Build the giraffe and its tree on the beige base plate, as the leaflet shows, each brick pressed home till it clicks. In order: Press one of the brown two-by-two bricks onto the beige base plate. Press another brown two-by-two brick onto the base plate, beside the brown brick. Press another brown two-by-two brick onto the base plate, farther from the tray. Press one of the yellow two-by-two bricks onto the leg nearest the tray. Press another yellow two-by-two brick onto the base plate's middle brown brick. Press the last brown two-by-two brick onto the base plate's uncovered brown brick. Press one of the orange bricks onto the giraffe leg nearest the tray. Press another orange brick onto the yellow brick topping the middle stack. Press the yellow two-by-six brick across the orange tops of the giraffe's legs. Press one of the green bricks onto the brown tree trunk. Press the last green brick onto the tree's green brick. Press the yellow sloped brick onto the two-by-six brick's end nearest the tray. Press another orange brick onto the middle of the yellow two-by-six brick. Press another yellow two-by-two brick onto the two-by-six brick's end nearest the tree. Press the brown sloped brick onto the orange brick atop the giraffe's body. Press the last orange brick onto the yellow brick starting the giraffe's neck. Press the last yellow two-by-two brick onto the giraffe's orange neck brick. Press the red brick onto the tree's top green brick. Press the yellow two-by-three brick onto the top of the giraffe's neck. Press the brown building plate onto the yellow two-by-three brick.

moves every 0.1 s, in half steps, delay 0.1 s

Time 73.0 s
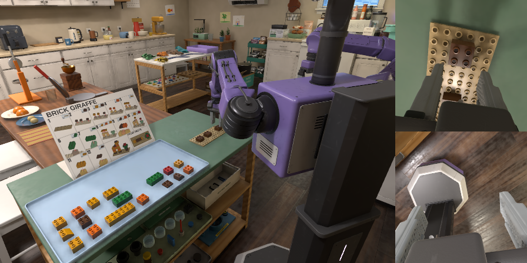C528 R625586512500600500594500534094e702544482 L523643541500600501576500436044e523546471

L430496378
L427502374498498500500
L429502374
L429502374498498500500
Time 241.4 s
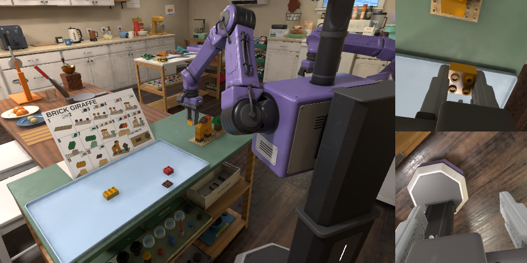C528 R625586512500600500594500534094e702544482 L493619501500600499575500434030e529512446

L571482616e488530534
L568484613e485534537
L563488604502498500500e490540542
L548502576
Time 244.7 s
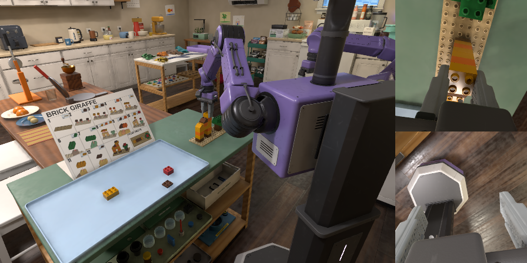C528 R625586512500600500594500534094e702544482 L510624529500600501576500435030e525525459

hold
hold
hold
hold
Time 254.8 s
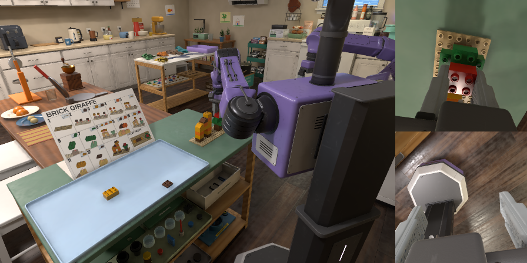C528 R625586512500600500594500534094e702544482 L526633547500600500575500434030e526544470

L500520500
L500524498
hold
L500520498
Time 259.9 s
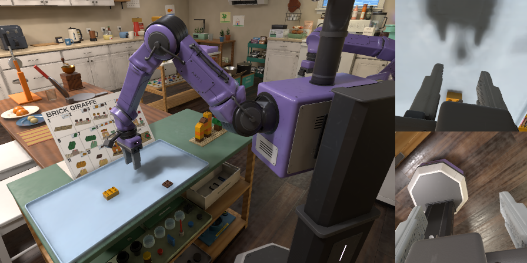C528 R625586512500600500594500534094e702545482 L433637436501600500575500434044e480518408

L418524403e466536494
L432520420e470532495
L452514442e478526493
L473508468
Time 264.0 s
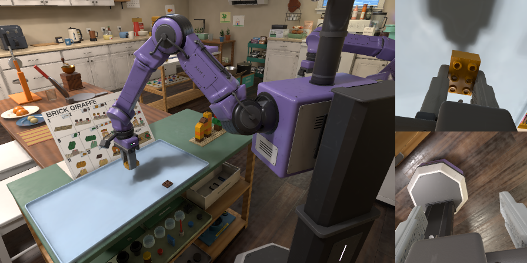C528 R625586512500600500594500534094e702544482 L434635438499600500575500434030e485515418

L589472605
L589472605
L589472605
L589472605
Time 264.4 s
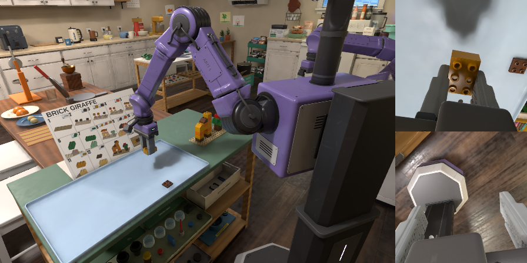C528 R625586512500600500594500534094e702544482 L449630456499600500575500434030e496511428

L589472605502498500500e569492544
L589472605
L587472606
L587470608
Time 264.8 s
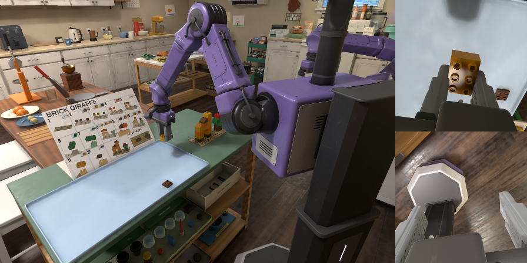C528 R625586512500600500594500534094e702544482 L464625474499600500575501434030e508509435

L587470608
L587470606
L589472605
L589472605e551520537
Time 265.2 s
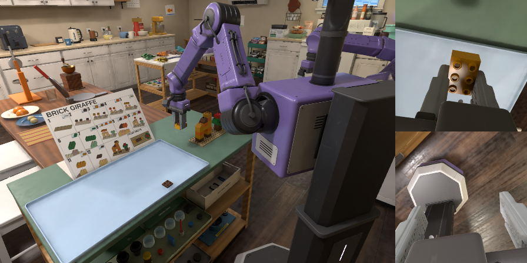C528 R625586512500600500594500534094e702544482 L479620492499600500575501434030e518510442

L589472605e549524539
L588472604500500498500e534526537
L586472604e519526534
L583476601e504528534
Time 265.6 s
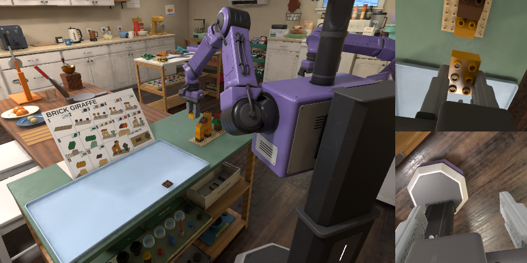C528 R625586512500600500594500534094e702544482 L494615510499600500575500434030e527513448

L575482592e498532533
L557496570e497530530
L538508546e493524522
L518510522e493514512
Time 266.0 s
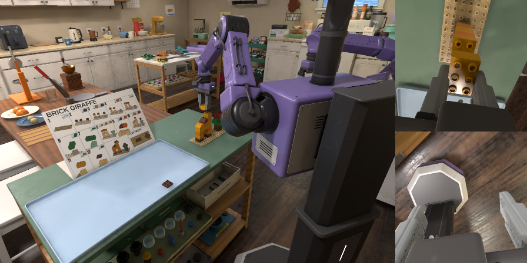C528 R625586512500600500594500534094e702544482 L508612526500600499575500434030e527519454

hold
hold
L500500500
hold
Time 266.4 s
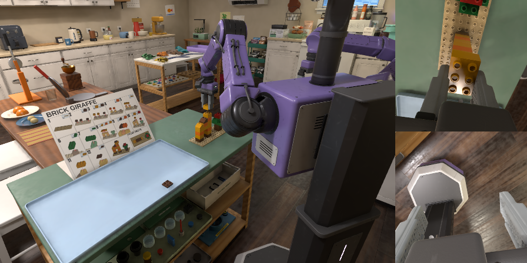C528 R625586512500600500594500534094e702545482 L510613529500600500575500434030e526521455

hold
hold
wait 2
L498510500
L498520500
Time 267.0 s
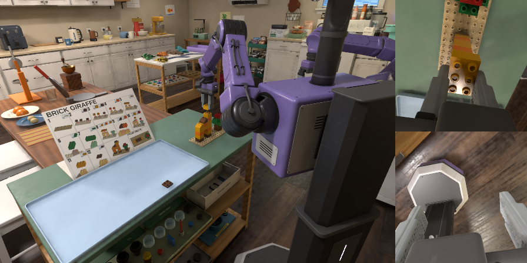C528 R625586512500600500594500534094e702544482 L510613529500600500575500434030e526521456

L498526500500498500500
L500524500
L500518498
L500512498
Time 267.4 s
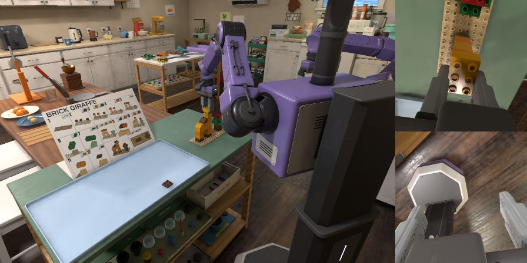C528 R625586512500600500594500534094e702544482 L510617529500600500576500435030e526522457

L500510500
L500510500
L500512500
L500514500
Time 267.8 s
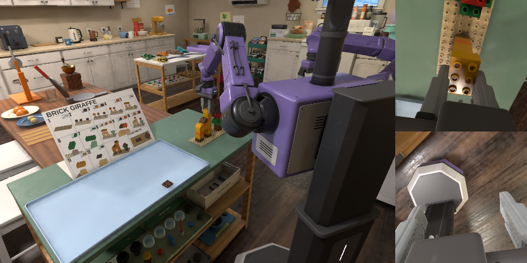C528 R625586512500600500594500534094e702544482 L510618529500600500576500435030e526523457

L500520500
L500524500
L500522500
hold
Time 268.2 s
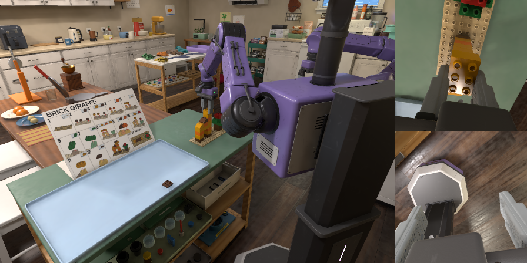C528 R625586512500600500594500534094e702544482 L510619529500600500576500435030e526523458

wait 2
L500510500
L500502500500500500514
L500500500
hold
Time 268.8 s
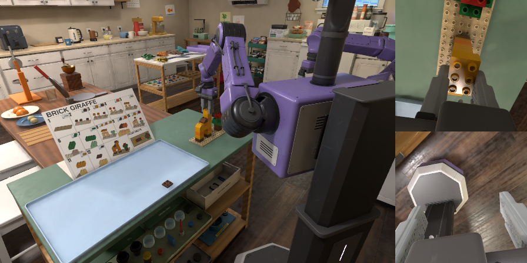C528 R625586512500600500594500534094e702545482 L510619529500600500576500435036e526523458

hold
hold
hold
hold
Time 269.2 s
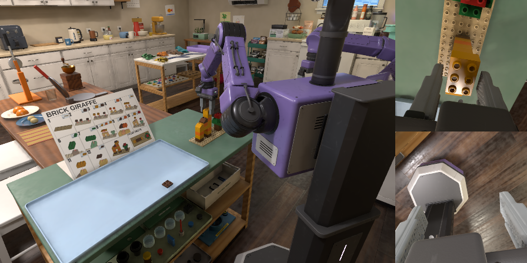C528 R625586512500600500594500534094e702544482 L510619529500600500576500435044e526523457

L498482500
L497462495
L489442472
L477440444
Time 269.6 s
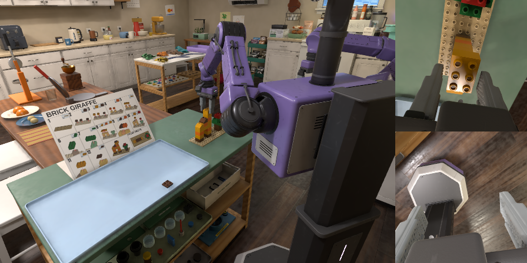C528 R625586512500600500594500534094e702544482 L510617529500600500576500435044e526522457

L464462414
L455492394
L450520383
L447534381e484464446
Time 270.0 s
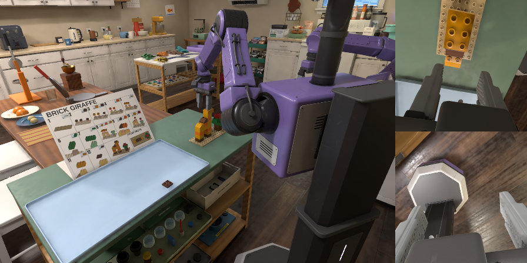C528 R625586512500600500594500534094e702544482 L505610517500600501576501435044e525513447

L450540383498498500500
L450544385
L452544384
L450544385
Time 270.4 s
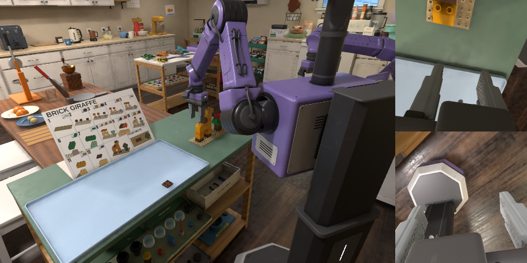C528 R625586512500600500594500534094e702544482 L496616497500600501576501435044e521507437

L450544385
L450544385
L449544387
L443544389498498500500
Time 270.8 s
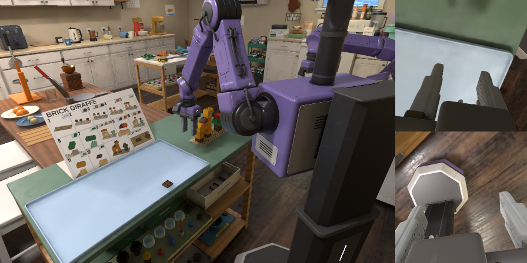C528 R625586512500600500594500534094e702544482 L487624477500600501576500436044e515504430

L434544395
L427544399
L431544398
L441544391
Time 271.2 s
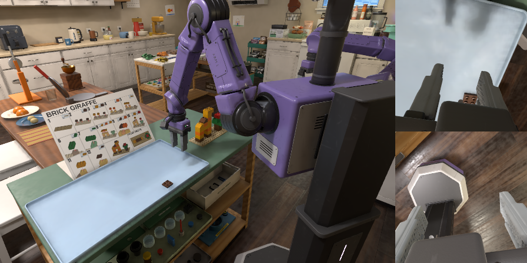C528 R625586512500600500594500534094e702545482 L477631459500600500577500436044e505505424

L459544389
L474540391
L486532411
L491522432
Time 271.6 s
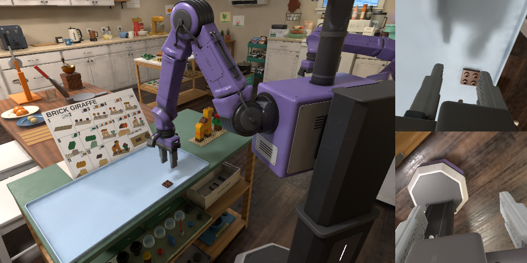C528 R625586512500600500594500534094e702544482 L469639440500600500577500436044e496508418

L495512462
L498504482500498500500
hold
L498500500
